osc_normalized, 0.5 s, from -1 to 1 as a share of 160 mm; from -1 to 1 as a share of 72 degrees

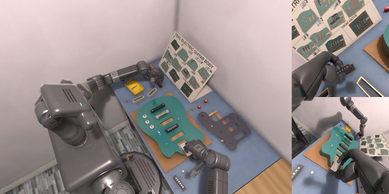R 379 -186 958, 1 0 -100, -1 100 0, 27, tips 15 26 125, 24 68 125, 6 68 126, -10 40 66, -21 39 60. L 539 373 850, 0 0 -100, -100 6 0, 13, tips 15 -32 124, 24 -59 125, 6 -60 125, -10 -40 62, -21 -39 56. Base. Camera 126 -319 1890, 21 50 -84, 86 -51 -9

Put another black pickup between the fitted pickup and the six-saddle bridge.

[0.000, 0.000, 0.000, 0.000, 0.000, 0.000, 0.44, 0.000, 0.000, 0.000, 0.000, 0.000, 0.000, 0.000, 0.000, 0.000, 0.000, 0.000, 0.000, 0.000, 0.000, 0.000, -0.132, -0.302, 0.357, 0.010, 0.000, -0.189, 1.00, 0.000, 0.000, 0.000, 0.000, 0.000, 0.000, 0.000, 0.000, 0.000, 0.001, -0.006, -0.024, -0.003, 0.001, -0.009, 0.000, 0.000, 0.000]
